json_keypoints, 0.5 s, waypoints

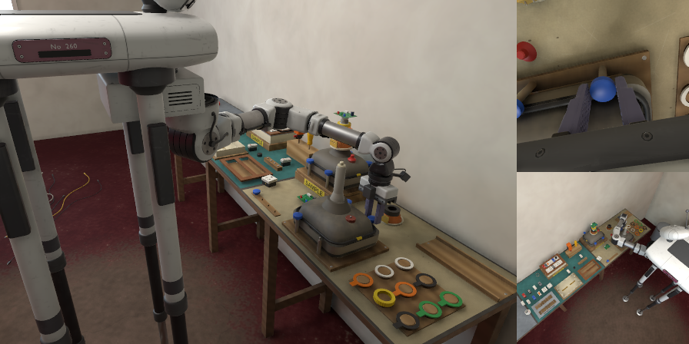R 743 -173 864, -2 -1 -100, 0 -100 1, 31. Base. Camera -27 -864 1470, 42 80 -43, 89 -46 2
{"arm": {"points": [744.8, -171.7, 983.5, 742.9, -147.5, 863.3, 743.1, -198.3, 863.8]}, "base": [0.0, 0.0, 0.000]}

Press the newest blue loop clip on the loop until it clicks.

{"arm": {"points": [744.3, -172.3, 991.5, 742.8, -143.8, 871.3, 743.0, -202.0, 871.6]}, "base": [-0.6, 0.1, 0.000]}
